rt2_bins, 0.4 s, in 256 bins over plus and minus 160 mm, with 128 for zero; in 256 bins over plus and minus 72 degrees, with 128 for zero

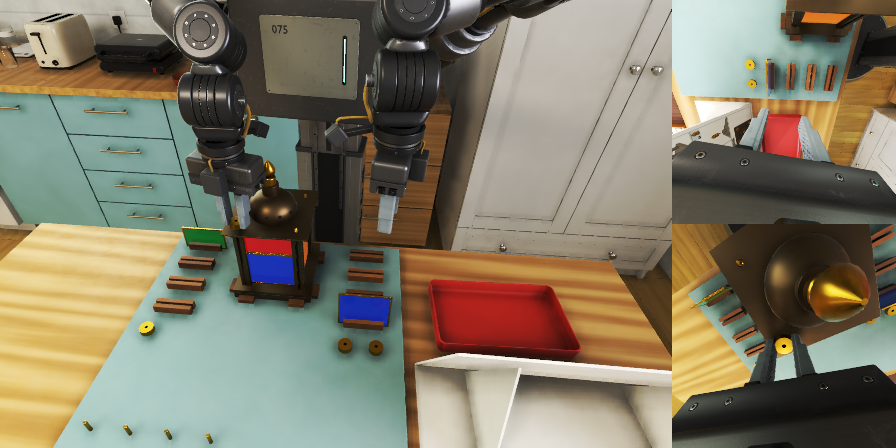R 515 -42 191, 0 0 -100, 14 99 0, 22. L 511 215 235, 1 0 -100, -100 10 -1, 43. Base. Camera 1005 224 610, -77 -14 -63, -19 98 1

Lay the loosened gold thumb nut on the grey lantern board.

0 127 128 128 128 128 211 226 94 143 159 128 128 144 146 128 128 128
